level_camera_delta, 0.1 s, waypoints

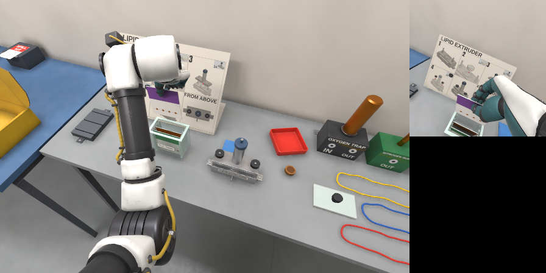R -110 385 471, -28 95 13, 32 -4 95, 0, tips 15 40 124, 24 53 125, 7 52 125, -10 42 56, -22 42 51. Base. Camera 637, 2 78 63, 100 -2 0

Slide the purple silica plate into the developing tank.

R504517497t501509497i499496499m499493496r500499501l501498501 B500499500
